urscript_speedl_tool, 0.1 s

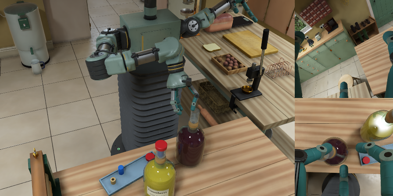R 146 716 823, 22 86 -46, -96 28 7, 50, tips 0 -32 147, 29 17 147, -29 16 147. L 451 438 1164, 34 23 -91, -94 4 -34, 142, tips 0 82 147, 71 -41 147, -71 -41 147. Base. Camera 1027, 0 63 78, 100 0 0

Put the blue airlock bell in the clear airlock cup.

speedl(in_tool([0.061, 0.214, 0.068, -0.02, -0.06, 0.11]), a=5) # right
rq_move(181) # right
set_thumb([0.000, 0.021, -0.006]) # right
set_index([-0.021, -0.013, -0.007]) # right
set_middle([0.022, -0.014, -0.009]) # right
speedl(in_tool([0.001, 0.004, 0.002, 0.00, 0.00, 0.00]), a=5) # left
rq_move(0) # left
set_thumb([0.000, 0.000, 0.000]) # left
set_index([0.000, 0.000, 0.000]) # left
set_middle([0.000, 0.000, 0.000]) # left
set_base([0.000, 0.000, 0.00])
